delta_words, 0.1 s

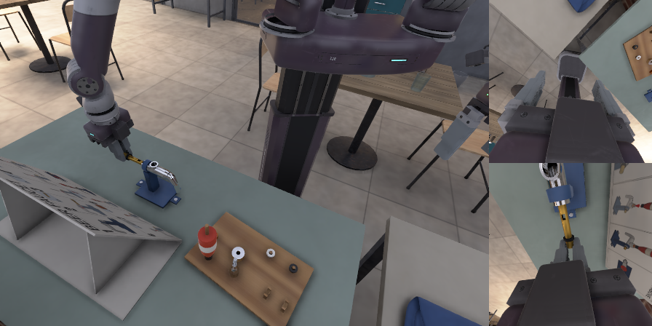R -293 479 502, 5 100 7, -45 9 -89, 13. L 433 273 347, 0 100 0, -99 0 -14, 94. Base. Camera 583, 5 70 71, 100 -7 0

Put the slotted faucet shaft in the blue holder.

R right 5 up 1 near 3 close 13 L right 0 tipaway 0 B500500500
